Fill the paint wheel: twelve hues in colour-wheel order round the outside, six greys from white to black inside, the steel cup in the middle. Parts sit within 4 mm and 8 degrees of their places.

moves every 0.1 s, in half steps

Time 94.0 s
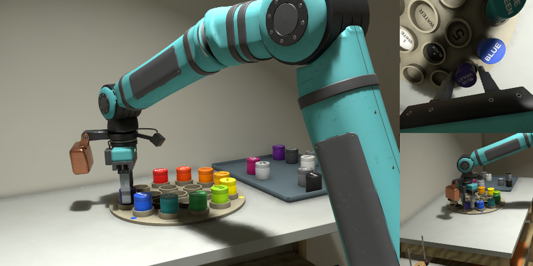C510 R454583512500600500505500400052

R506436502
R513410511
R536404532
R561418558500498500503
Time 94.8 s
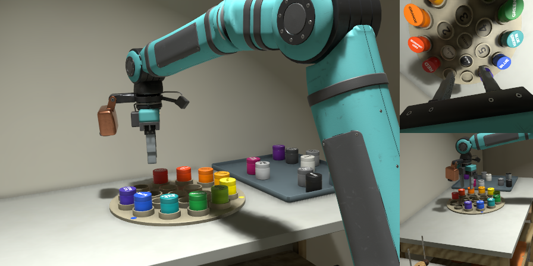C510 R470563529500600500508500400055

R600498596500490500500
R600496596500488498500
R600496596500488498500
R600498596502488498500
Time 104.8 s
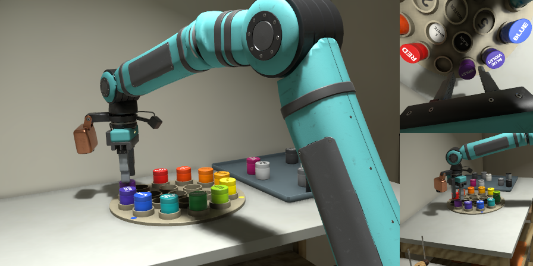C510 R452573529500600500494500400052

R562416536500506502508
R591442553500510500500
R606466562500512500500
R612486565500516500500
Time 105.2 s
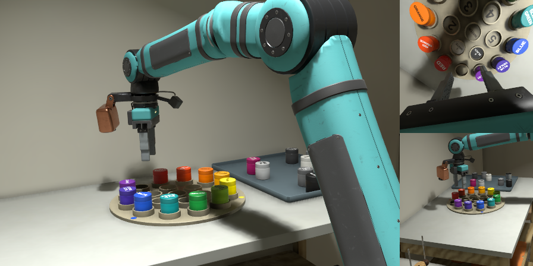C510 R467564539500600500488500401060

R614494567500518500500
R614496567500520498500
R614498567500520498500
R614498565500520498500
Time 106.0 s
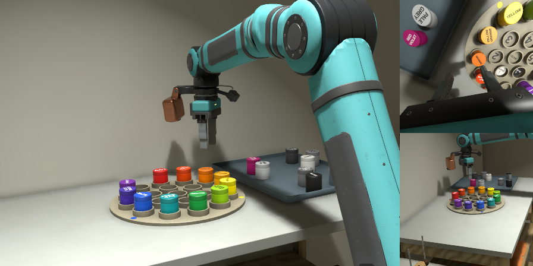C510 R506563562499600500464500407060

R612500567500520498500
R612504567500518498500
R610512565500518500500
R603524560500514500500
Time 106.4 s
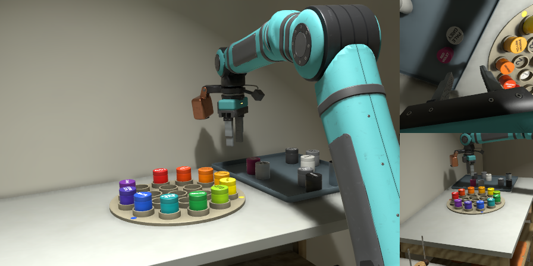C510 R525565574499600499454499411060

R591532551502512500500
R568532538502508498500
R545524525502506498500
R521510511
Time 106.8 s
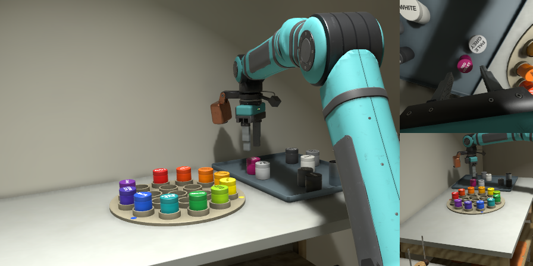C510 R537570581500600500449500414060

hold
R502498500
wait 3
R498498496
R496498496
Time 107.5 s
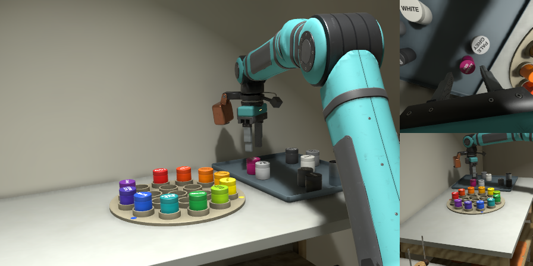C510 R537571581500600500449500414060

hold
R496498496
hold
hold
hold
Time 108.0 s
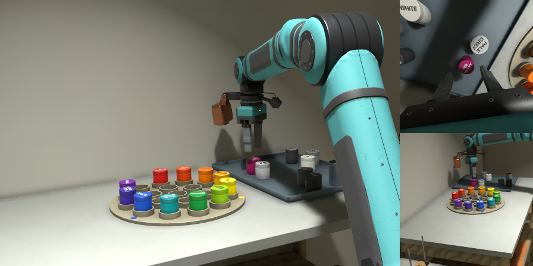C510 R537571581500600500449500414060

R500514498
R500534496
R498554496
R498558496
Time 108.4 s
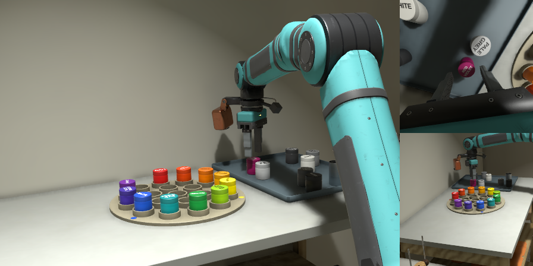C510 R537576581500600500449500414060

R498550498
R500536498
R500520498
R500508498500500500476
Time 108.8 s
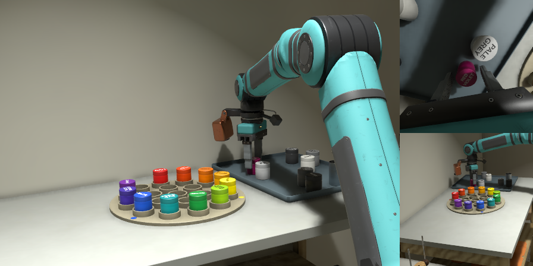C510 R537584581500600500449500414060

hold
R498500498
hold
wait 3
R500484498500500500504
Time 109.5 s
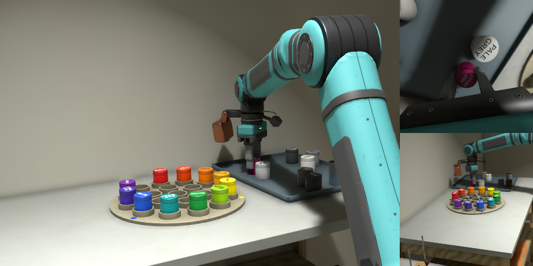C510 R537584581500600500449500414040

R498466496
R492432494
R479408487
R447406475
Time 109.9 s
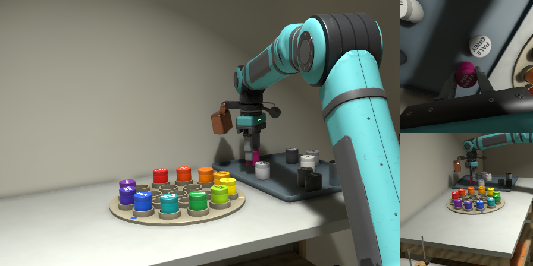C510 R536575580500600500449500414040

R414426459
R387454447
R375478441
R373492440
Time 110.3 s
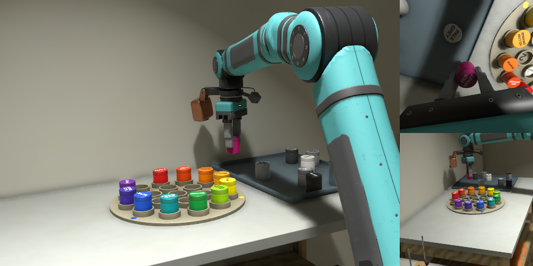C510 R519566572500600500449500414040

R371498440
R371496440
R371496438
R371496438
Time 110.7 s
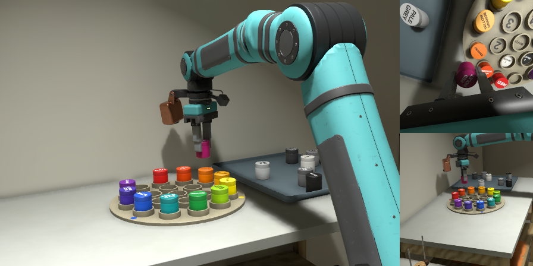C510 R497566563500600500449500414040

R371498440
R373498440
R373502440
R379506443
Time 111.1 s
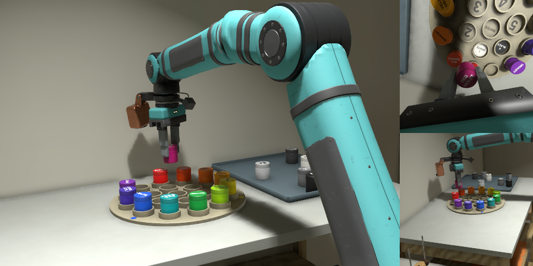C510 R475566552501600500449500414040

R389510447
R414510459
R442508470
R469504484
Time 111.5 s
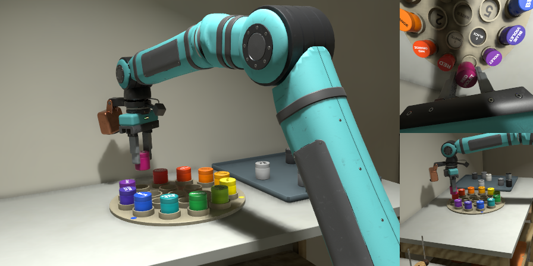C510 R458568545501600500449500414040

hold
hold
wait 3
R504496500
R506496500
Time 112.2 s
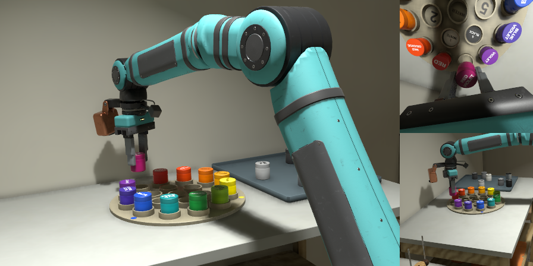C510 R456569544500600500449500414040

hold
hold
hold
R502516498
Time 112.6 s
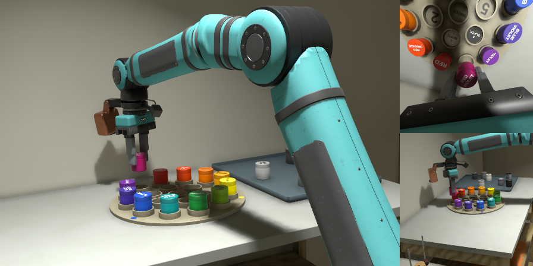C510 R457569544500600500449500414040

R504534498
R504554498
R502558498
R502552498
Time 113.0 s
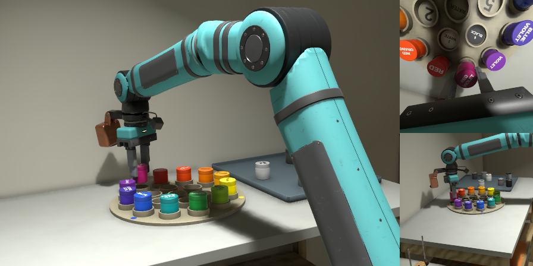C510 R457578544500600500449500414040

R502542498
R502526500
R502516500
R502506500
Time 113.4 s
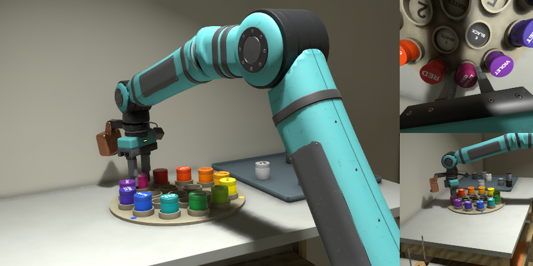C510 R457583544500600500449500414040

hold
R502498498
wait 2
R502498498500500500512
R502494498
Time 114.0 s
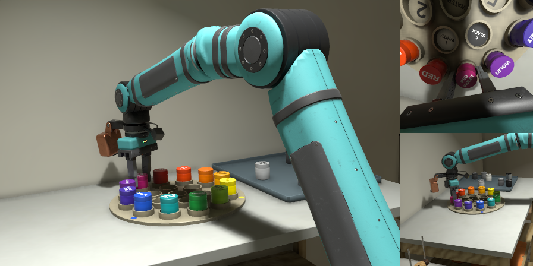C510 R457583544500600500449500414052

R502484498
R502468498
R504438500
R512414503
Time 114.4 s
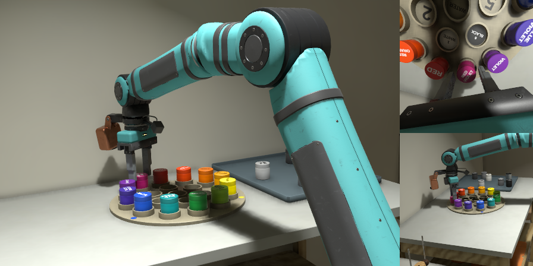C510 R457577544500600500449500414052

R541406510
R573416518500500500508
R605444528
R620468533
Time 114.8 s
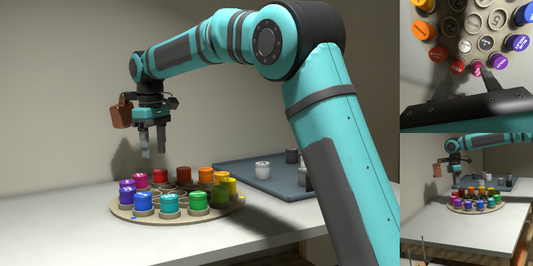C510 R470564548500600500449500414060

R628488536
R630494538
R630496536
R630496536
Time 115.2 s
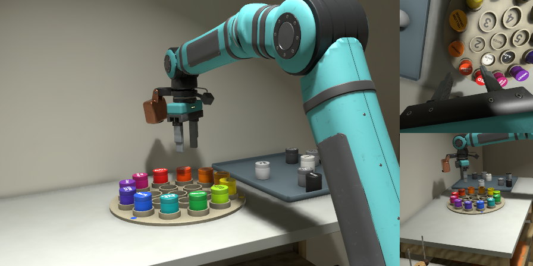C510 R492563554500600500449500414060

R628498536
R628498536
R628498536
R628498536
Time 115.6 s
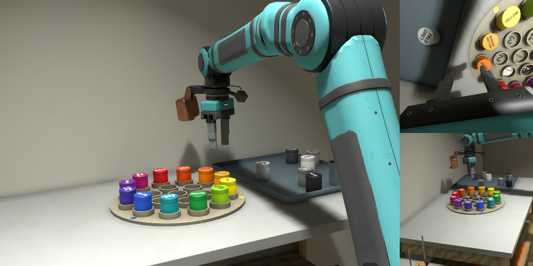C510 R514564561500600500449500414060

R628496536
R628496536
R628496534
R628498534
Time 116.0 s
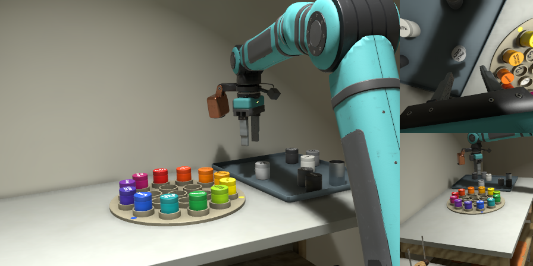C510 R536563567500600500449500414060

R628498536
R628500536
R626504536
R624512533
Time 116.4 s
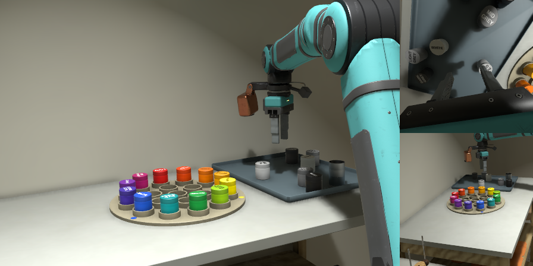C510 R558564574500600500449500414060

R614522531
R603532528
R577532521
R553524513
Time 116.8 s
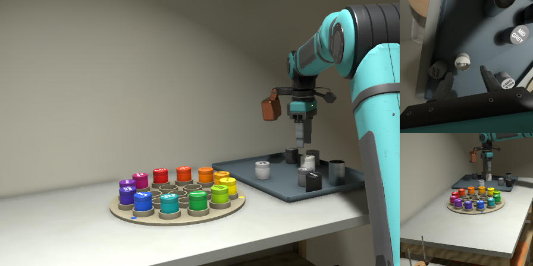C510 R575570579500600500449500414060

R526512506
hold
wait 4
R498496496
R496496496
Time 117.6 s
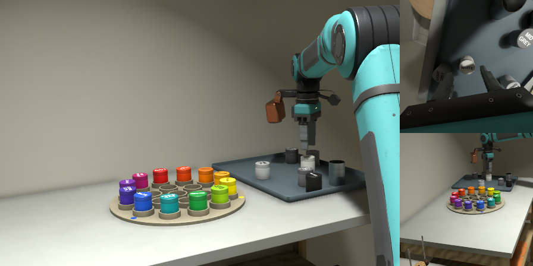C510 R578571580500600500449500414060

hold
hold
hold
R500516498
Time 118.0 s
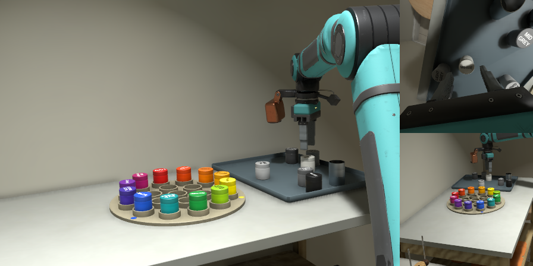C510 R577571579500600500449500414060

R500534496
R500554496
R498558496
R498550498
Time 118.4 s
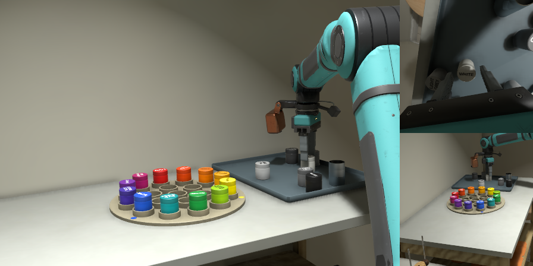C510 R577580579500600500449500414060

R498534498
R500518498
R500508498500500500476
R500502498
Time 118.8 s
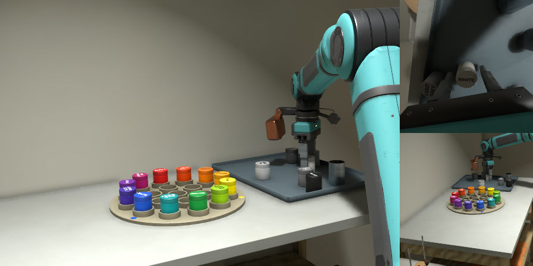C510 R577584579500600500449500414048

R498500498
hold
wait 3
R500484498500500500504
R498468498
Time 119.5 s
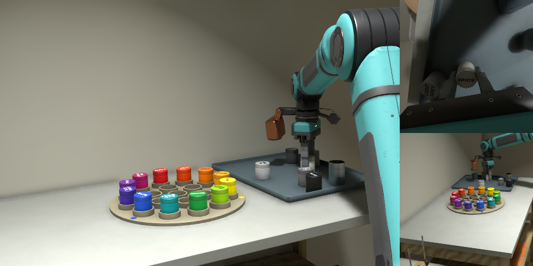C510 R577584579500600499449500414040

R492434496
R481410489
R451408477
R418424465
